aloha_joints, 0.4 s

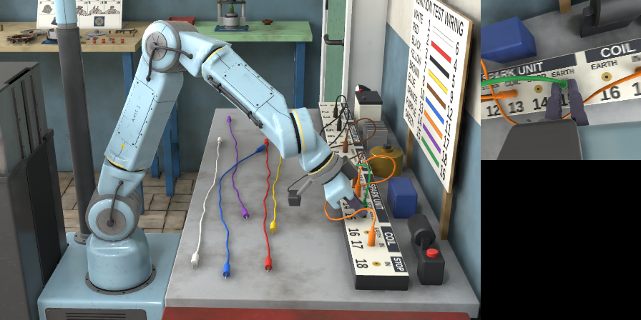R joints -5 18 -38 105 45 41 -78, 582 -193 49, 65 -1 -76, -1 -100 1, 10. Torso joints 276. Base. Camera 412 -1302 597, -5 92 -38, 100 4 -1
[-0.081, 0.306, -0.664, 1.833, 0.787, 0.707, -1.367, 0.14, 0.276, 0.000, 0.000, 0.000]

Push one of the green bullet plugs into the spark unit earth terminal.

[-0.082, 0.304, -0.665, 1.833, 0.788, 0.705, -1.366, 0.29, 0.276, 0.000, 0.000, 0.000]
